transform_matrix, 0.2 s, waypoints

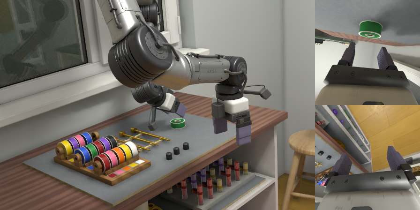R 329 -118 147, 0 0 -100, 64 -77 1, 94. L 90 283 75, 39 66 -64, -86 51 0, 60. Camera 453 -1286 628, -25 92 -31, 97 23 -10
right matrix: 0.770 0.637 0.004 0.329 0.637 -0.770 -0.004 -0.118 0.000 0.006 -1.000 0.147; gripper: 0.094
left matrix: -0.332 -0.857 0.394 0.090 -0.552 0.515 0.656 0.283 -0.765 0.000 -0.644 0.075; gripper: 0.060

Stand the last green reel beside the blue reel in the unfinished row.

left matrix: -0.332 -0.857 0.394 0.089 -0.553 0.515 0.655 0.282 -0.764 0.000 -0.645 0.058
